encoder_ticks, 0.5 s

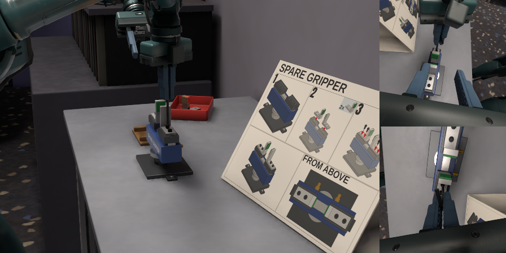R joints 112 4 -115 84 -64 71 138, 452 34 195, 1 0 -100, 92 39 0, 5. L joints 95 68 -95 105 -40 60 -68, 435 174 265, 0 -82 -58, -100 1 -1, 42. Torso joints 405. Base. Camera 144 -1206 541, 27 91 -31, 96 -28 0
3326,2090,744,3003,1317,2858,3619,5,3126,2821,968,3244,1598,2731,1277,42,405,0,0,2048

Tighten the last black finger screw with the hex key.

3266,2116,826,3008,1234,2924,2891,0,3126,2821,968,3244,1598,2731,1276,42,405,0,0,2048
